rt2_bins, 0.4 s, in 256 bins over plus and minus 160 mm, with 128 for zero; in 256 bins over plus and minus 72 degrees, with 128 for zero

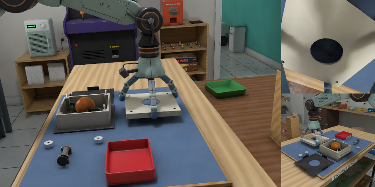R 651 37 40, -2 -4 -100, -1 100 -4, 142, tips 0 -88 143, 85 49 136, -85 48 136. Base. Camera 583 -799 388, 4 94 -35, 100 -7 -6

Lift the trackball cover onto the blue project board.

0 128 128 112 128 128 128 0 128 128 128 128 128 128 128 128 128 128 128 128
